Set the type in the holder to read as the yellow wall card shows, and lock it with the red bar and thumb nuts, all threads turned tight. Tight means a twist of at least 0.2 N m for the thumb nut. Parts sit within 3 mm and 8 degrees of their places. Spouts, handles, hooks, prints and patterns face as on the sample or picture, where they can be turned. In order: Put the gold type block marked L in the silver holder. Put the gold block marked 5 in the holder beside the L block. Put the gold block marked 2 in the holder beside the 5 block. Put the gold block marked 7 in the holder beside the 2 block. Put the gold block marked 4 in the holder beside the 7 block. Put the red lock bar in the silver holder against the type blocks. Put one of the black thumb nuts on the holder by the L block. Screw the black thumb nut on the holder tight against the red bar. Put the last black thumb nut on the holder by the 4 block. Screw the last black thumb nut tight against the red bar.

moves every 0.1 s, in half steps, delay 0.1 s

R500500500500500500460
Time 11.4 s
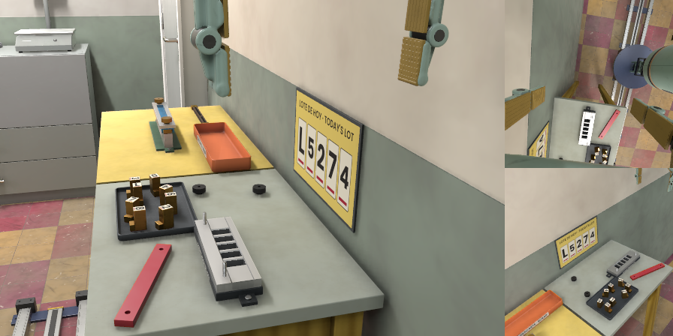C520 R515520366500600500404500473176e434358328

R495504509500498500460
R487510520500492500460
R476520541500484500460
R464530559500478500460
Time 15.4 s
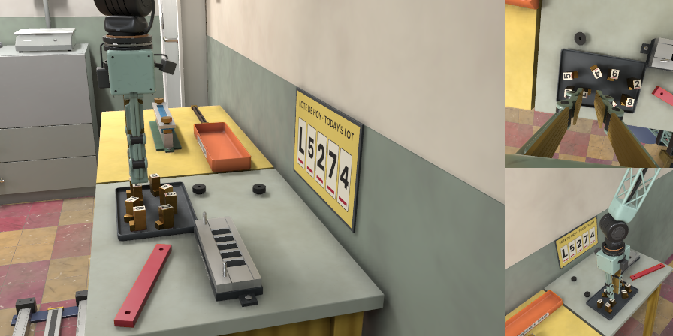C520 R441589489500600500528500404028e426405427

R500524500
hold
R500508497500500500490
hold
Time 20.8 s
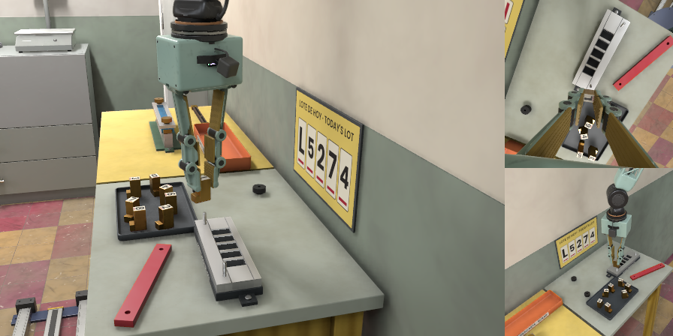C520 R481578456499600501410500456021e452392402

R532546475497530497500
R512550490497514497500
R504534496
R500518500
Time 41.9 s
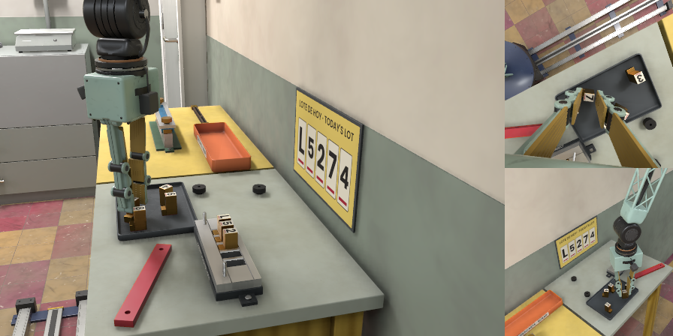C520 R441595474500600500534500594026e429404425

hold
hold
R500500500500500500495
hold
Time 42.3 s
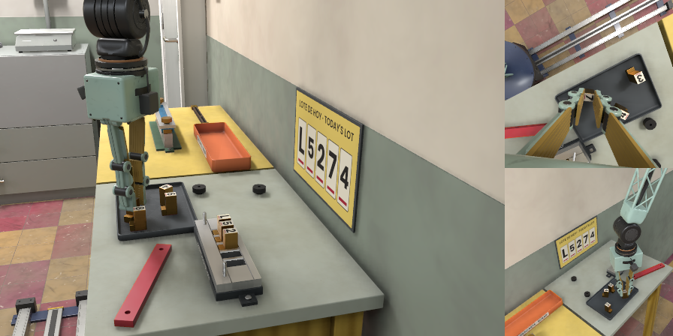C520 R441595474500600500534500594021e429404425

hold
R500484500
R500464500
R499436499
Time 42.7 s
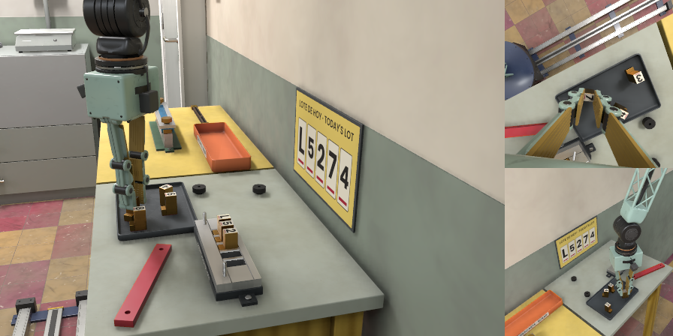C520 R441592474500600500534500594021e428401422

R503418497
R518418484500510500500
R540432466500522500500
R563464447499534501500
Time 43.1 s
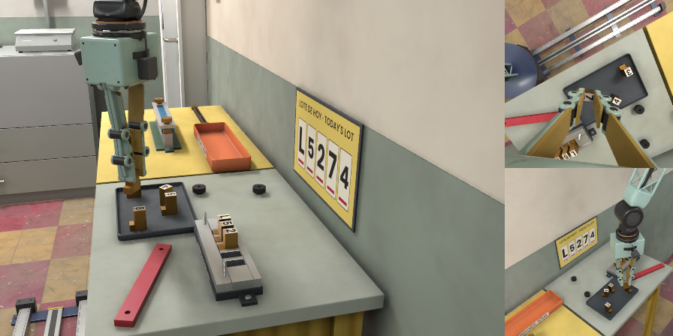C520 R445576470500600501541499591021e427391411

R581488433499542501500
R589504427497548500500
R588504426497548497500
R586500424497548497500
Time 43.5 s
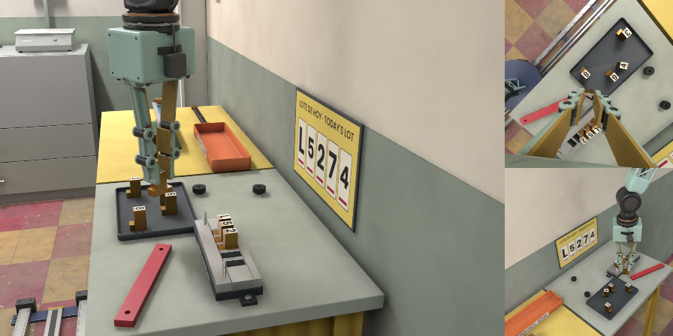C520 R462575456498600501568500574021e439388402

R586502424497546497500
R587502423497548497500
R588504426497548497500
R586504427497546497500
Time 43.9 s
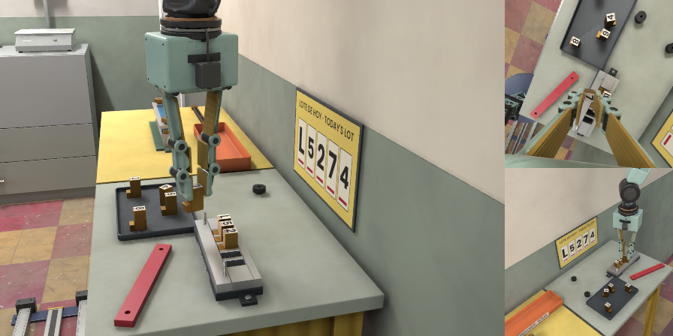C520 R480576440499600502589500546021e452386393

R578512433496542499500
R553534454497530497500
R529556478496516496500
R508556494
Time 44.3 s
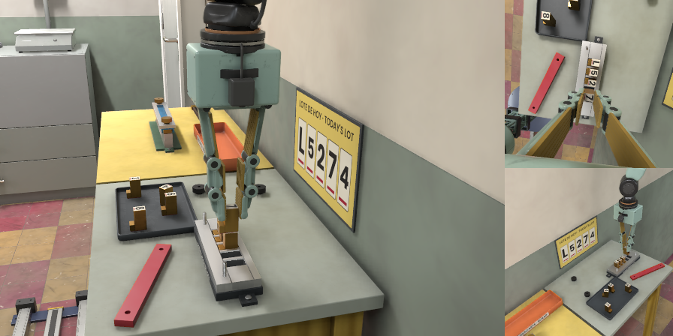C520 R491580430498600502596501526021e460388389

R500540500
R499518501
hold
hold
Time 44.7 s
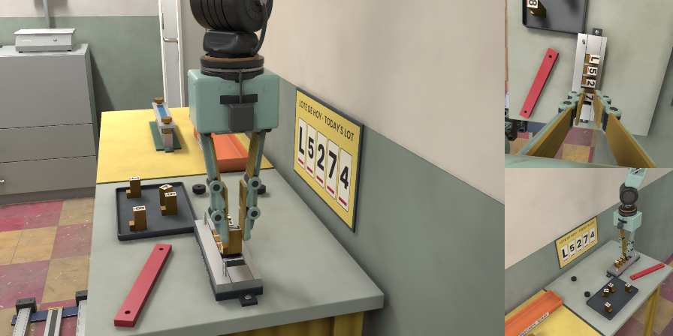C520 R492588430500600500597500526021e464394395

hold
R500500500
R500504500
R500508500
R500512500
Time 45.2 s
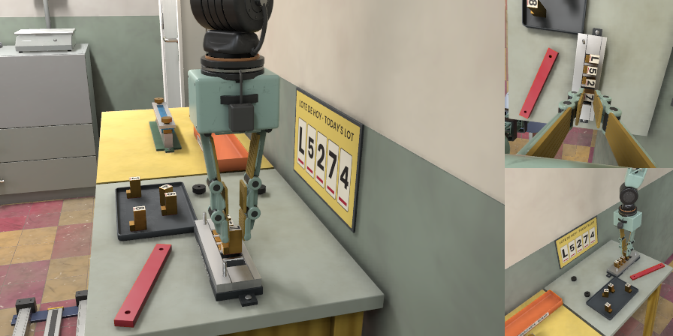C520 R492588430500600500597500526021e465394396

R500512500
R500510500
R500510500
R500512500
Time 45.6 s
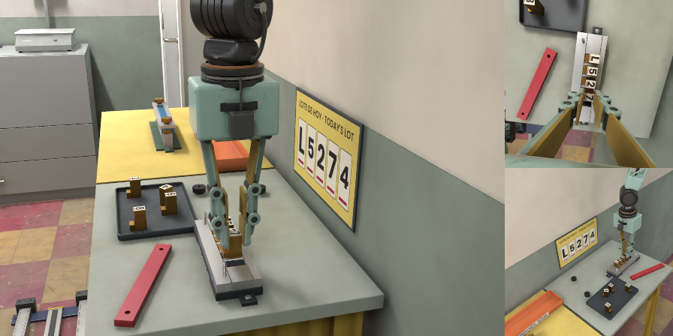C520 R492590430500600500597500526021e466395397

R500510500
R500504500
hold
hold
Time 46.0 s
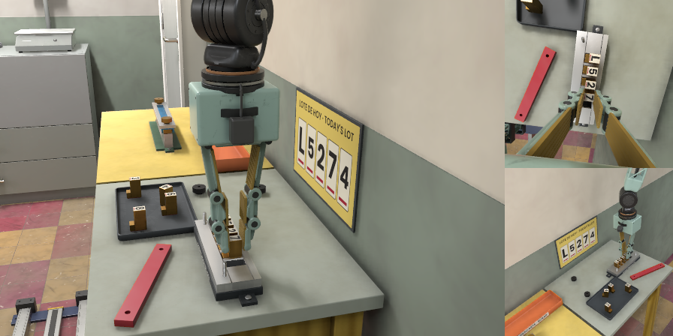C520 R492592430500600500597500526021e467397398

hold
R500500500500500500511
hold
hold
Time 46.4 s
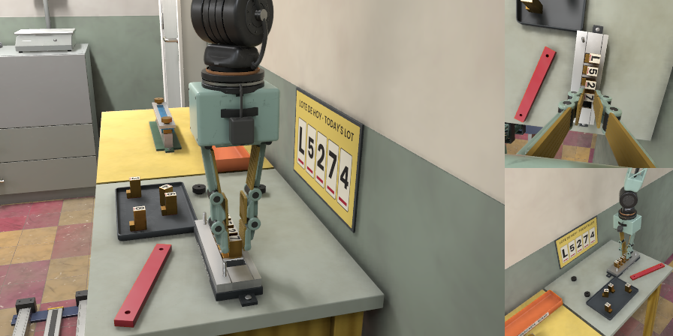C520 R492592430500600500597500526033e467397398

hold
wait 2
R500486500
R497470503
R489454515500494500500
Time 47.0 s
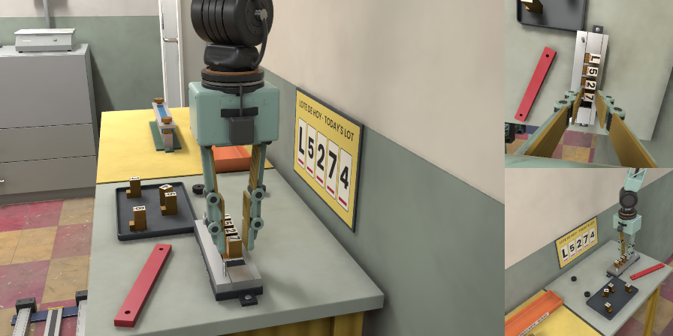C520 R492590430500600500597500526032e465395396

R479456532500490500500
R464472559500482500500
R451494580500476500500
R443510591499474501500
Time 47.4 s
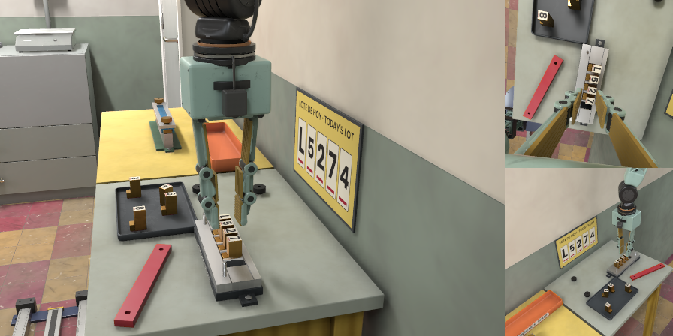C520 R487583439500600500594499534032e457392399

R443510591501474501500
R443508591501472501500
R443508591503472503500
R441508593503474503500
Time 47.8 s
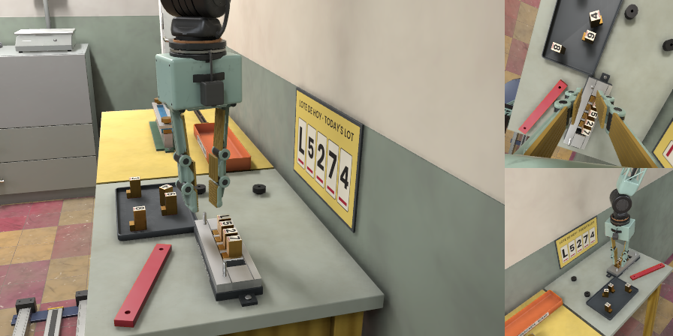C520 R475585457501600499585500552032e448397410

R443508591504474501500
R443506591504472501500
R446508589504472501500
R451508583503476503500
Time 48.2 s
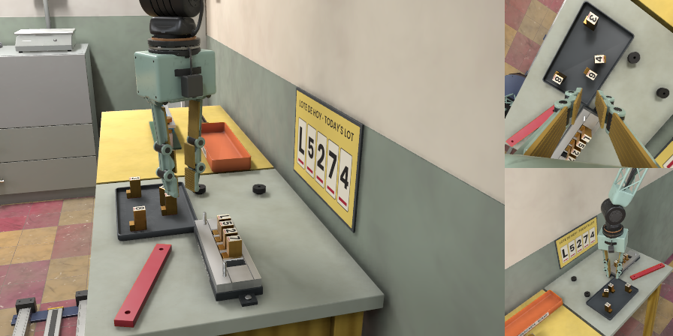C520 R463586476501600499574500567032e439402420

R456506568503480503500
R469506548503486503500
R480504531504490501500
R492502514
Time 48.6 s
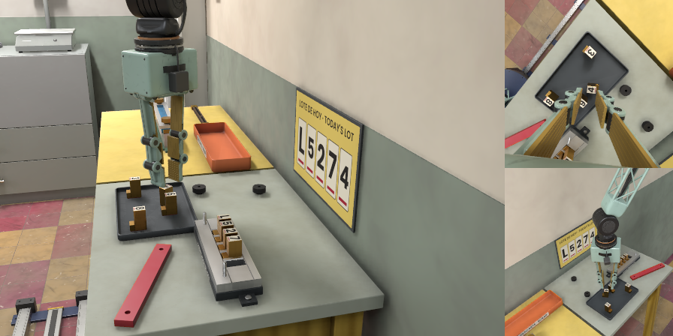C520 R455587489500600499564501576032e434406426

hold
hold
hold
R501516501
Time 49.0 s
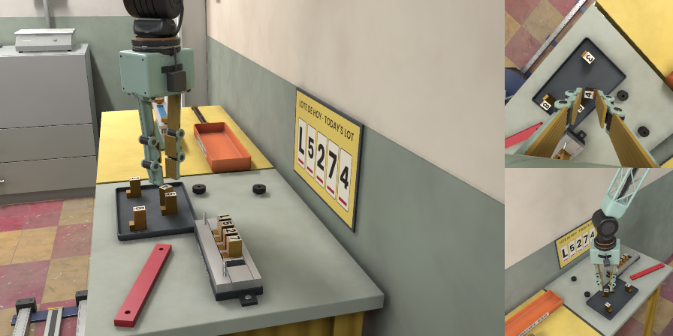C520 R454587490500600500564500577032e434406425

R501530501
R500538500
R500530497
R501516499
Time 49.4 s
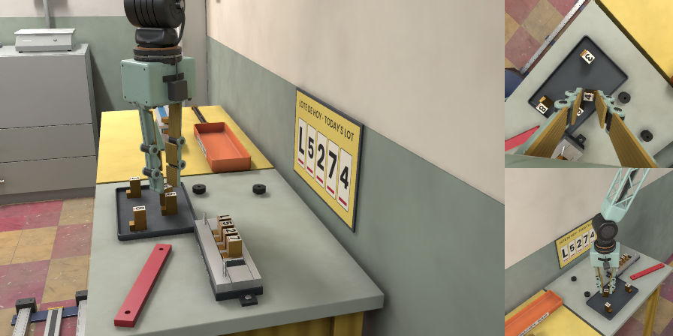C520 R454593490500600500564500577032e435410429

hold
hold
R500500500500500500486
hold
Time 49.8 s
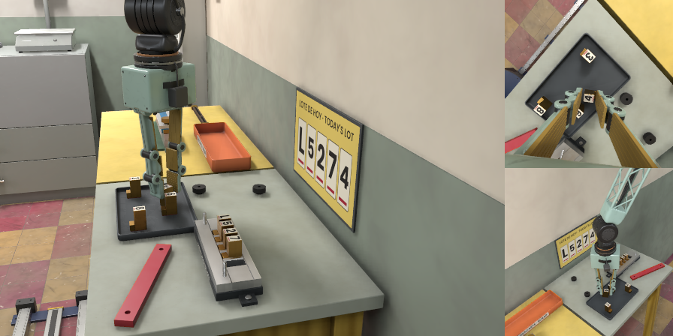C520 R455594490500600500564500577032e436411429

hold
hold
hold
hold
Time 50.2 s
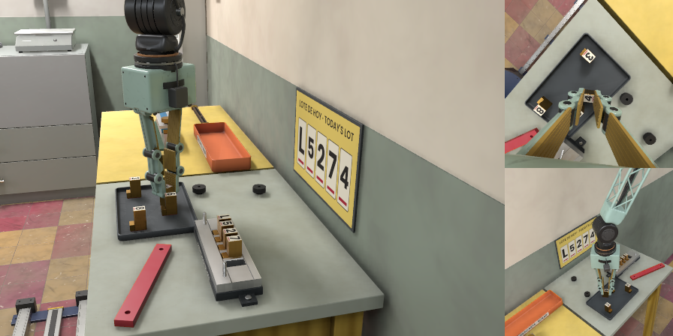C520 R455595490500600500564500577021e436411429

R500484500500500500495
R500466500
R500438500
R501422499500498500500
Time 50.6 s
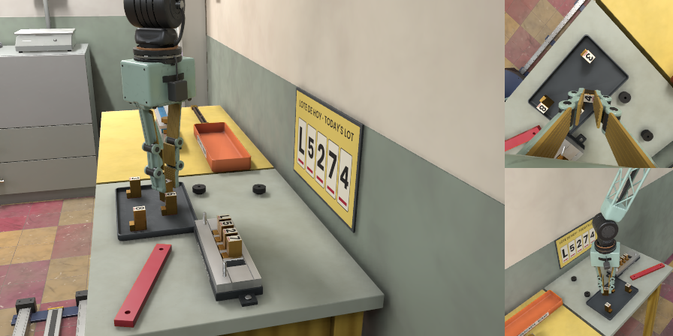C520 R455589490500600501564500577021e434407426

R508416486500484500500
R517428472500468500500
R528458452499450501500
R536486441497436500500
